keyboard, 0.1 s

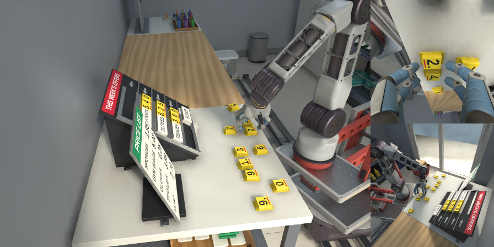R 227 596 896, -4 88 47, -100 0 -10, 52, tips 18 -33 147, 18 35 147, -18 34 146, -18 -35 147. Base. Camera 629, -2 55 84, 100 4 0

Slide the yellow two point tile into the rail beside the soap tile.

> f1 w1 x20 thumb 0 3 0 index 0 -3 0 middle 0 -4 0 ring 0 3 0
